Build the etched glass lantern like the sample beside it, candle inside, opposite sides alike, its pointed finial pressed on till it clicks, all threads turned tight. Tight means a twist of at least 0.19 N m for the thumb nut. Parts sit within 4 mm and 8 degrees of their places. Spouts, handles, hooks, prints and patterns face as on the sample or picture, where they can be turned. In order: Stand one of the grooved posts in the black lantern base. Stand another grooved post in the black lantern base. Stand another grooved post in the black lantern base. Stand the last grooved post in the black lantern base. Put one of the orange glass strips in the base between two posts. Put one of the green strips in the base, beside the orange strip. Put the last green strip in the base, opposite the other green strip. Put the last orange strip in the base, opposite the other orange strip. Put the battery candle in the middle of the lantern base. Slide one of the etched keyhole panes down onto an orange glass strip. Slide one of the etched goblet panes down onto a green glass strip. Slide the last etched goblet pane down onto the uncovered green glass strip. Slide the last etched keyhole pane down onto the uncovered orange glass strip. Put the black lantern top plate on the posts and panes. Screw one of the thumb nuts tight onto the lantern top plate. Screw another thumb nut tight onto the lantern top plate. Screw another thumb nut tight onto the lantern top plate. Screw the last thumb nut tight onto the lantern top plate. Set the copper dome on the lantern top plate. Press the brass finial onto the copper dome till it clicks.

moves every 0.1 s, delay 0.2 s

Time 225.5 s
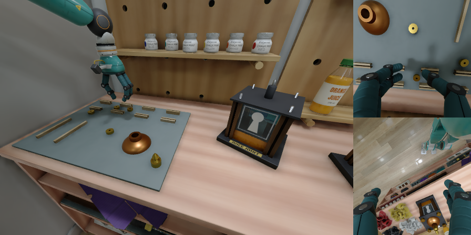C532 R586484197500600500429500571126t500425646i512574647m488574647e588439124 L437552371502600499403502524038t500528645i512473647m488473647e395458319 E545532

L449515513501495501500
L450515513501495501500
L453514512500495501500
L459513510500495501500
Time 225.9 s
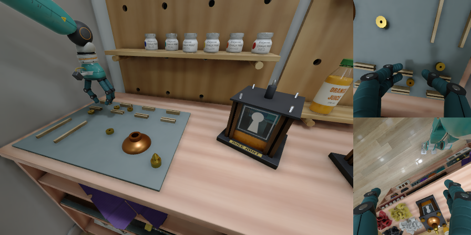C532 R586484197500600500429500571126t500425646i512574647m488574647e587439124 L415558376501600500401501516038t500528645i512473647m488473647e393459318 E545532

L472512507e502509502
L484510504501498501500
L495506501
hold
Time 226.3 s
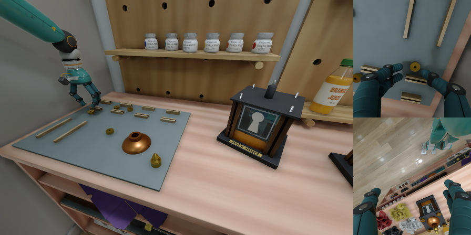C532 R586484197500600499429500571126t500425646i512574647m488574647e588439125 L400564380500600499401501511038t500528645i512473647m488473647e393464319 E545532

L500500499
hold
hold
L500505500
